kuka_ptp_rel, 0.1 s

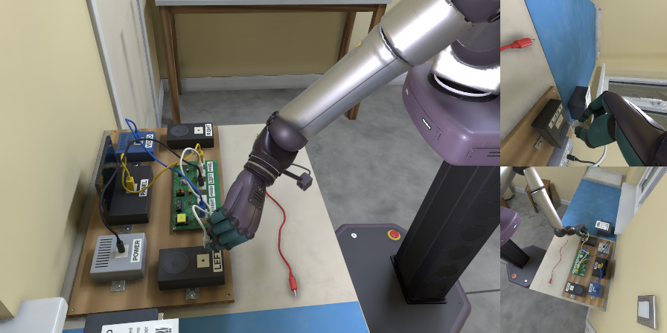R joints -50 61 -35 105 -37 -58 -19, 580 281 105, 75 9 -66, -8 100 4, 1, tips 17 35 124, 17 57 126, 7 45 63, -10 43 56, -22 42 51. Torso joints 710. Base. Camera 545 690 656, -5 -74 -68, -100 4 3

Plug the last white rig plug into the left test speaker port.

PTP_REL {A1 0.22, A2 0.44, A3 0.19, A4 -0.33, A5 0.11, A6 -0.22, A7 -0.14}
GRIP(0.0)
